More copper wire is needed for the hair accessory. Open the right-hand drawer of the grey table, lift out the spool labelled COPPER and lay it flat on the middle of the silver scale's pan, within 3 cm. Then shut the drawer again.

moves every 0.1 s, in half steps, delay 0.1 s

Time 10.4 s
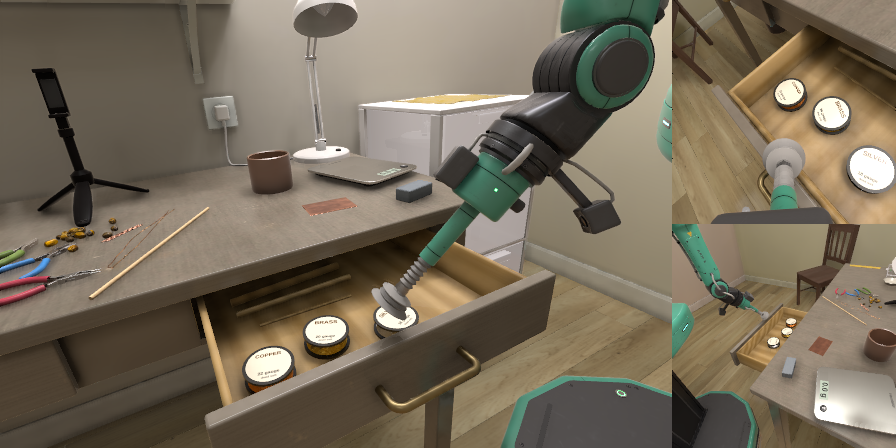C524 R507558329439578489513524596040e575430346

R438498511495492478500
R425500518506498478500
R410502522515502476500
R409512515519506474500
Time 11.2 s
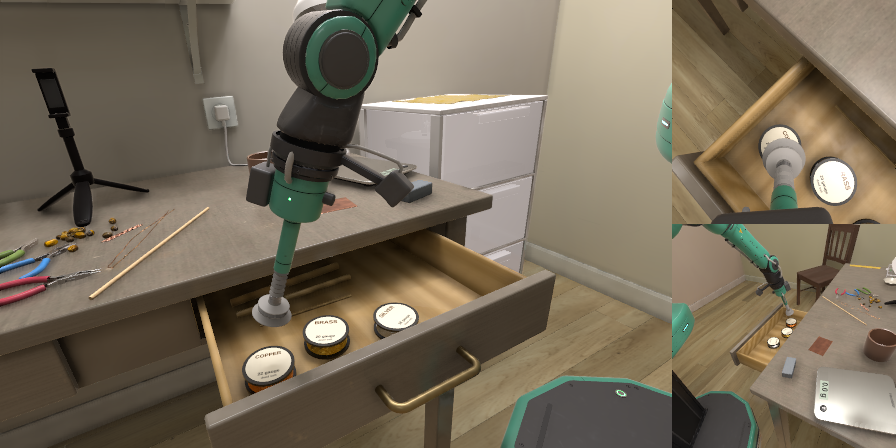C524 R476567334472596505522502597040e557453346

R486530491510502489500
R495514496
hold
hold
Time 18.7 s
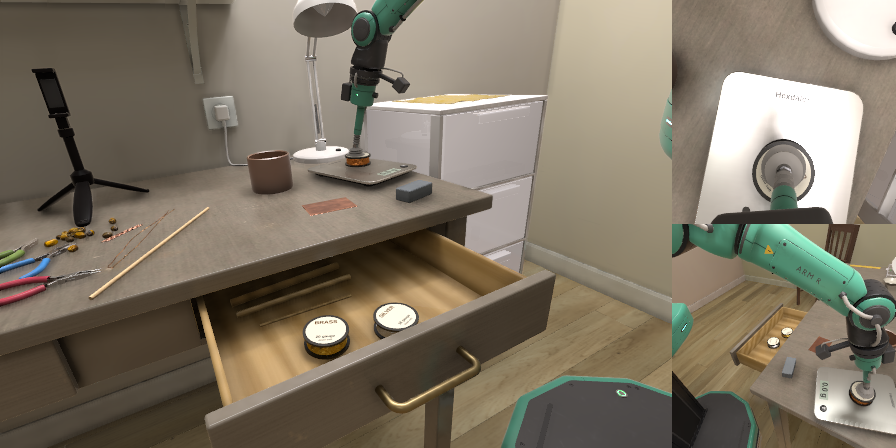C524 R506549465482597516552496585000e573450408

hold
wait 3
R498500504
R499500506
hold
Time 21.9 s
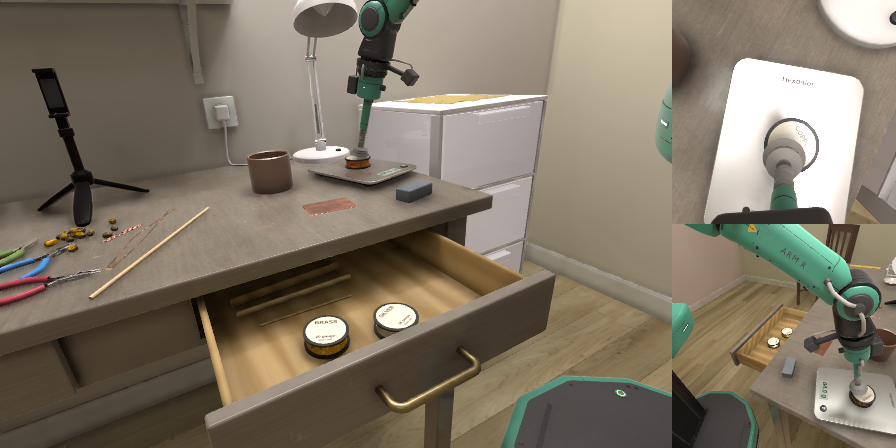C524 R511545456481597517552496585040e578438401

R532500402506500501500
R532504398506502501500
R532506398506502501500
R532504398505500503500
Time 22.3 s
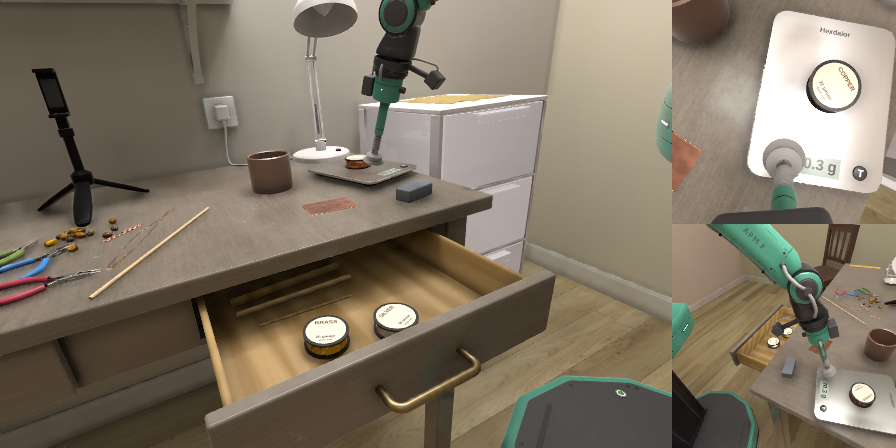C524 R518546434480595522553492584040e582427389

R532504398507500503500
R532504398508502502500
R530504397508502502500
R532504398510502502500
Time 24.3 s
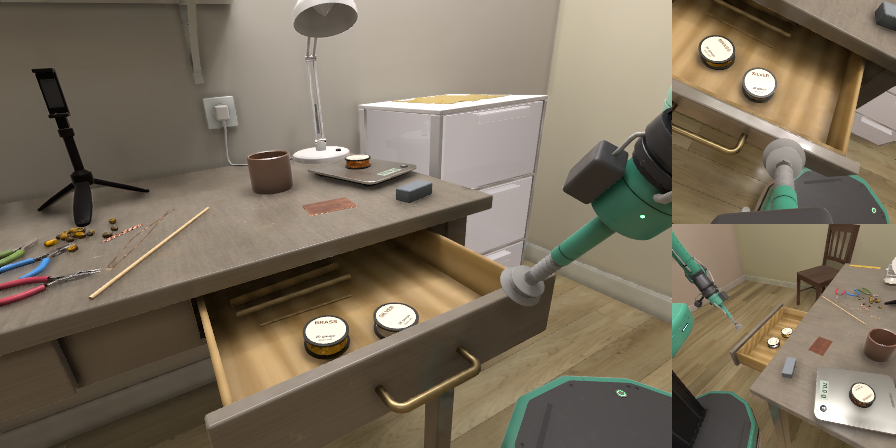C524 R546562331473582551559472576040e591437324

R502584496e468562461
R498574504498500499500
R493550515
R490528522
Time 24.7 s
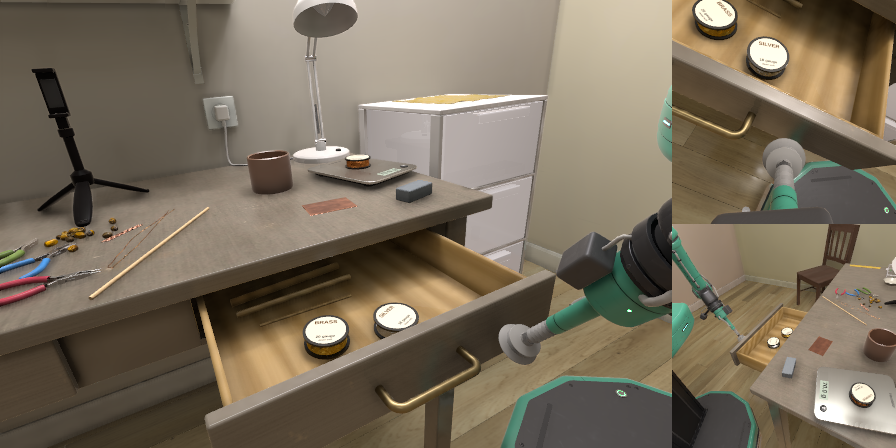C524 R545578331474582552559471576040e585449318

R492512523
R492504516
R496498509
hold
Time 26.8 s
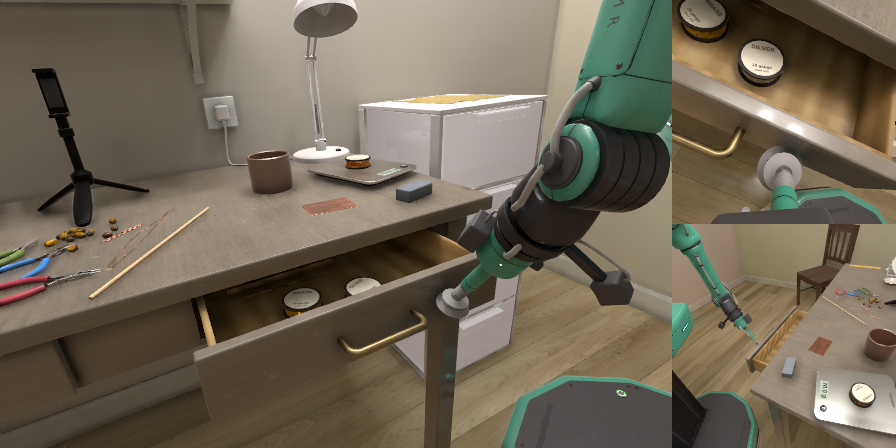C524 R531579359473582551558472576040e573449338

R452496584
R456496576
R463496565
R469496552
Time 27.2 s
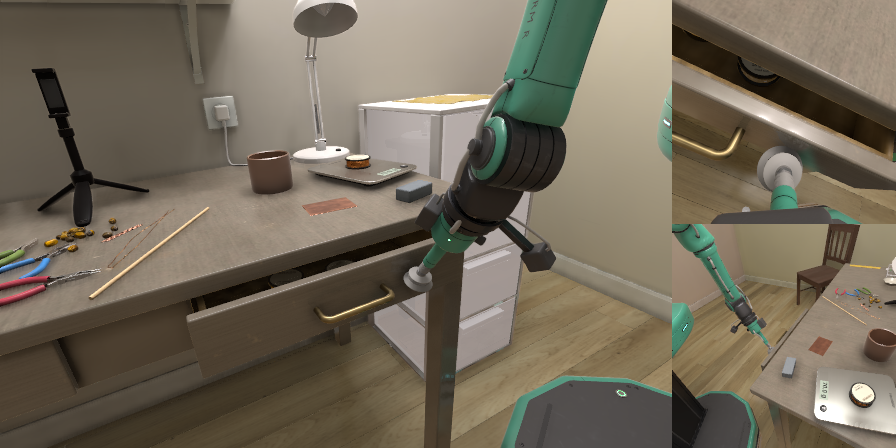C524 R523580375474582551558471576040e570450349

R477496540
R482496529499500502500
R485496522
R486494520
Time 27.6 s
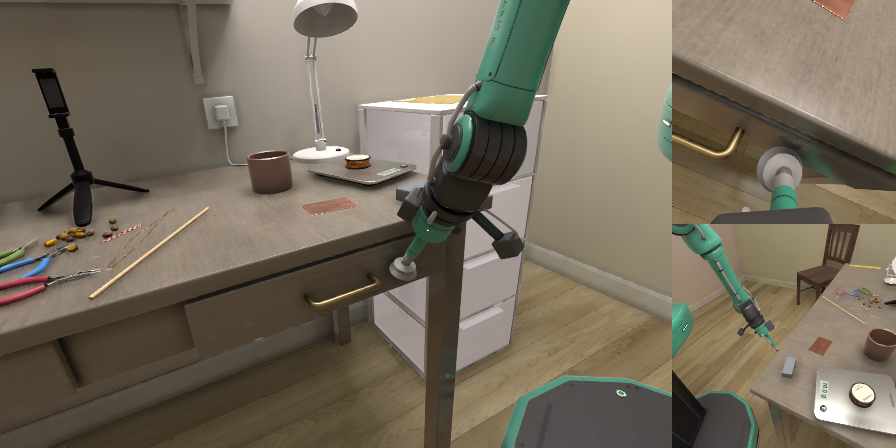C524 R520580381473582551558472576040e568451352

R487496518
R487496518
R489496515
hold
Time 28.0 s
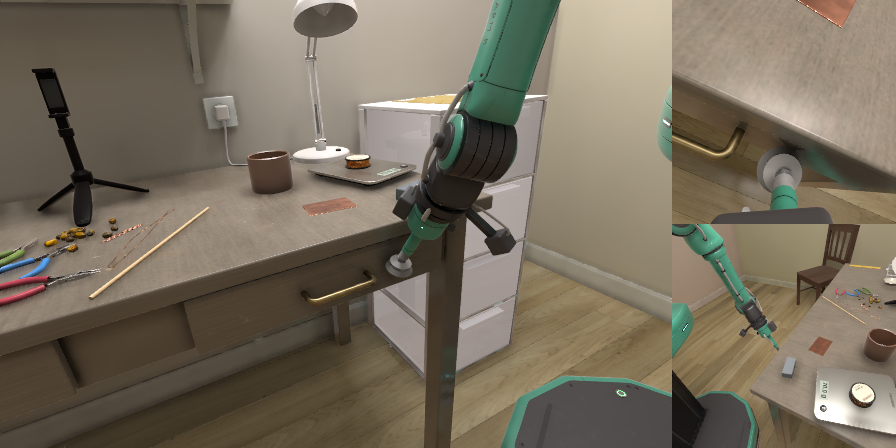C524 R519580384474582551558472576040e568451354

hold
hold
R491494509
R490494513
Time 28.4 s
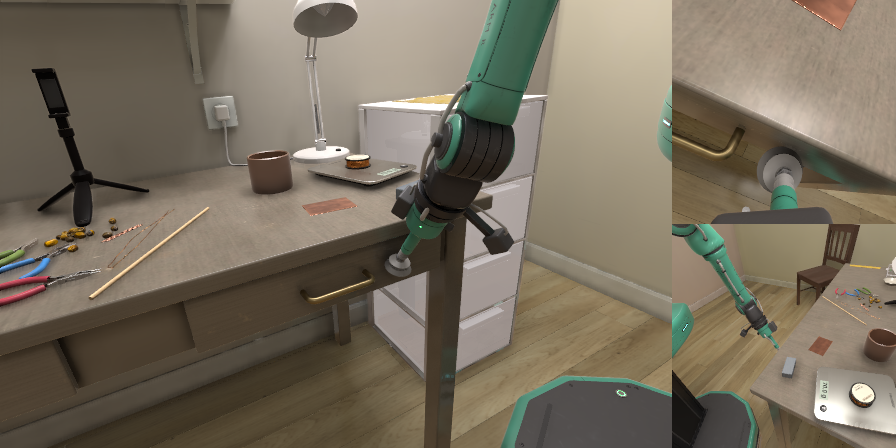C524 R519580384473582551558472576040e568451354

R489494515
R489496515
hold
hold
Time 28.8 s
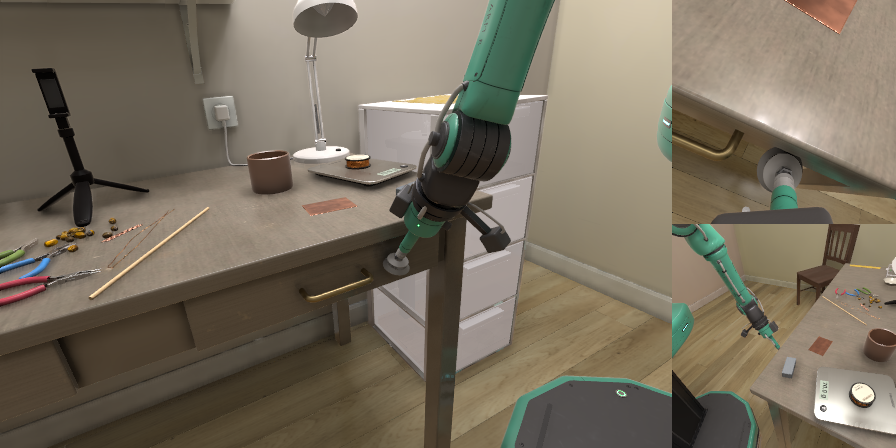C524 R518580385474582551558472576040e568451355

hold
R500494496
R507494479
R521496459
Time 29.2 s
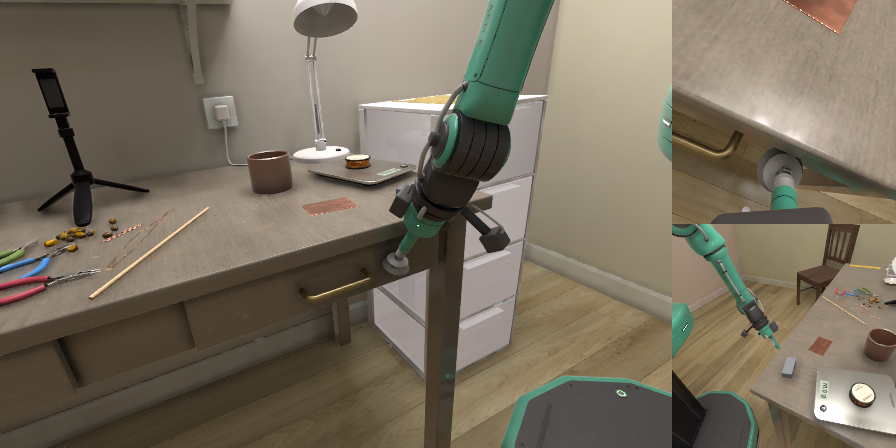C524 R518579384473582551559472576040e568450353

R530494445
R532482445
R530470450
R526458455
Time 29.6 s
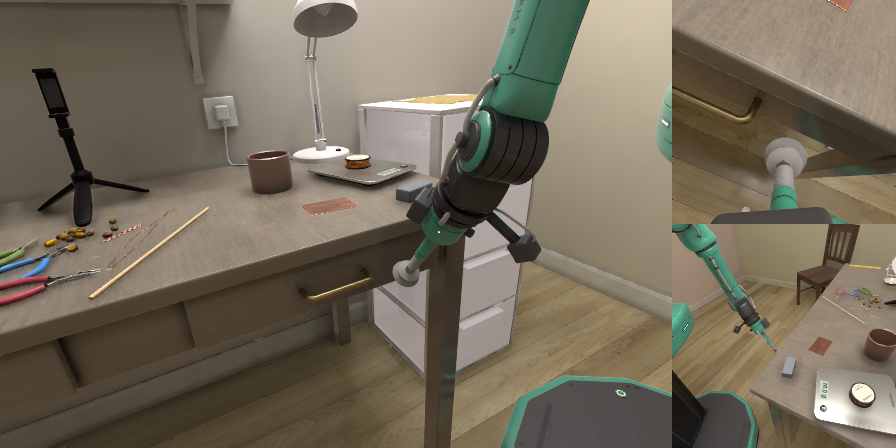C524 R524577373473582551558472576040e573447346

R521452459
R518458471
R511470481
R506484492
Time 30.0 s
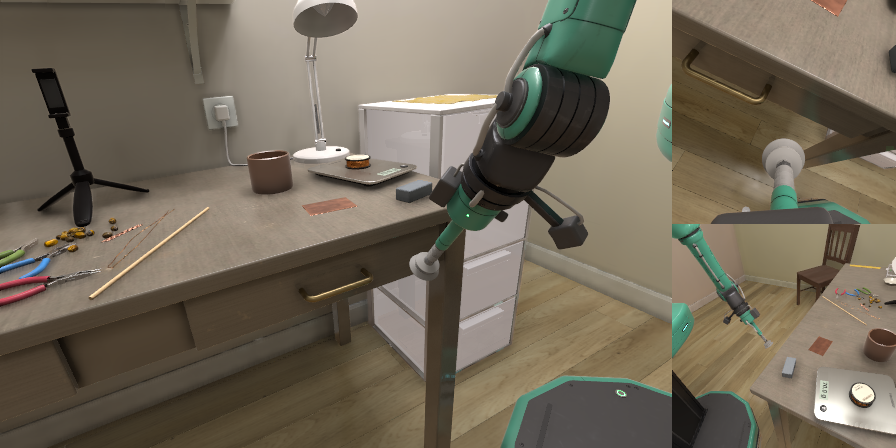C524 R528568365473582551558472576040e579440343

hold
hold
R502500501
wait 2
Re490500493
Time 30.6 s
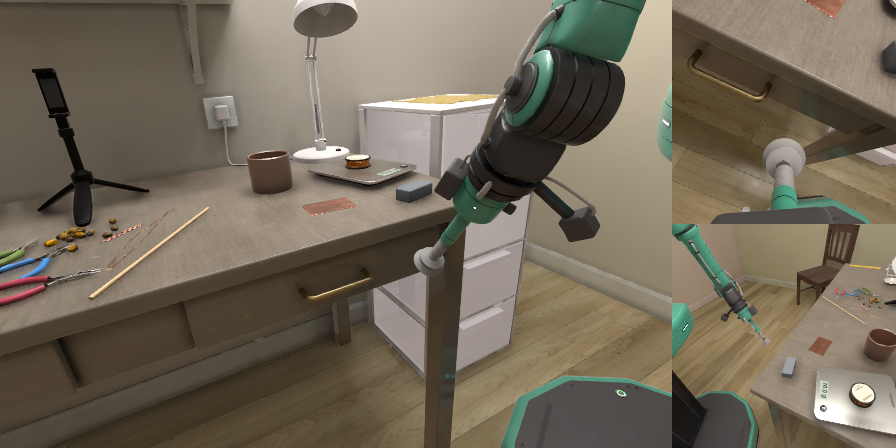C524 R529567364473582551558472576040e579439342

hold
hold
hold
hold
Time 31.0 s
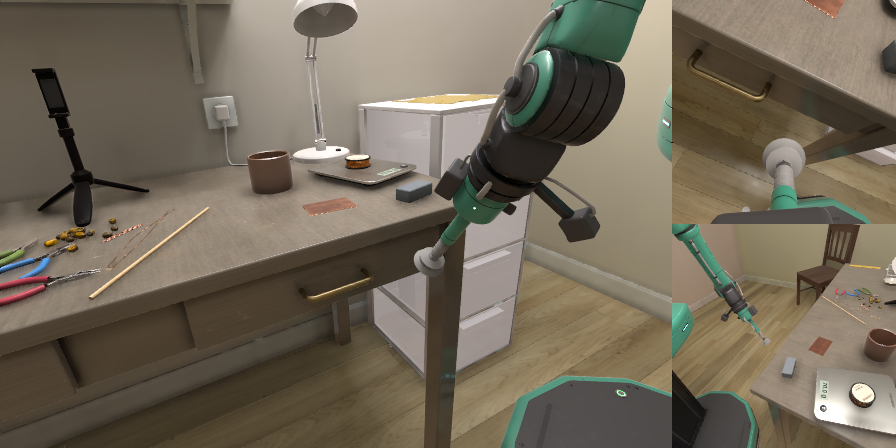C524 R529567364473582551558472576040e578439342

hold
hold
hold
hold
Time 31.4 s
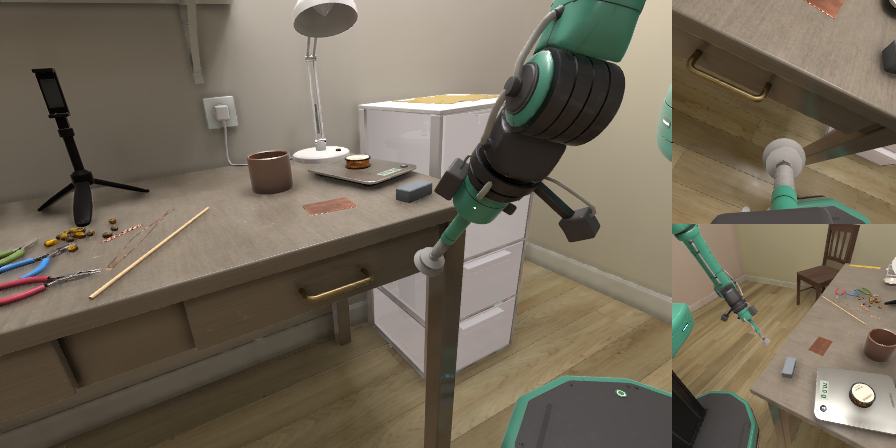C524 R529567364473582551558472576040e578439342

hold
hold
hold
hold
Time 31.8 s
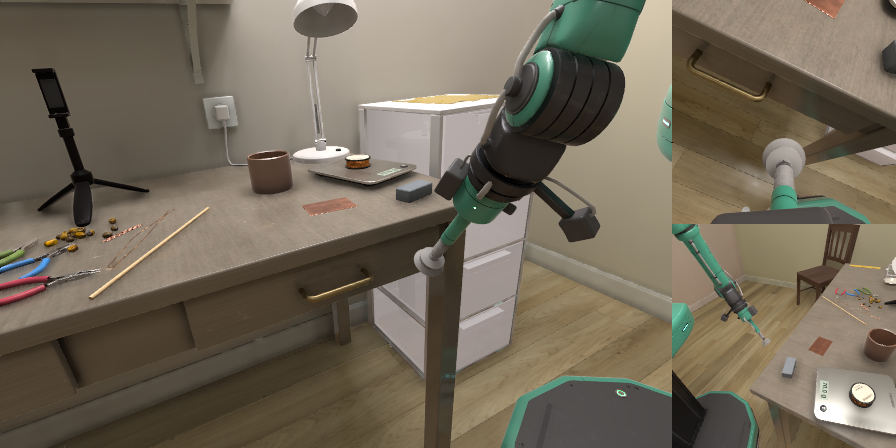C524 R529567364473582551558472576040e578439342

done
